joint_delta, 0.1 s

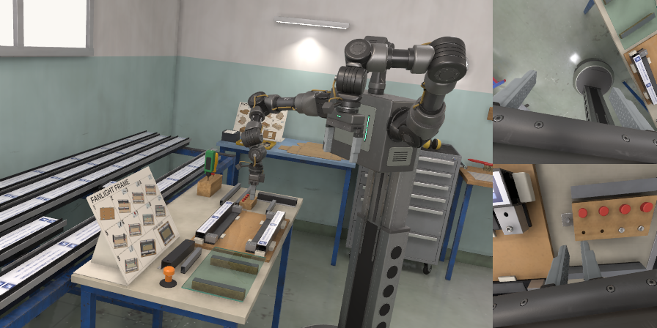R joints 71 70 -114 122 -56 -27 -11, 304 -422 891, 1 0 -100, -56 -83 -1, 19. L joints 144 39 -134 102 -78 38 141, 487 368 1310, 0 0 -100, 0 -100 0, 110. Torso joints 876. Base. Camera 1358 1406 1593, -47 -85 -25, -88 45 11

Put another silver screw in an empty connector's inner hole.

R478580502482543519443500 L500500500499500500499500 B500500500
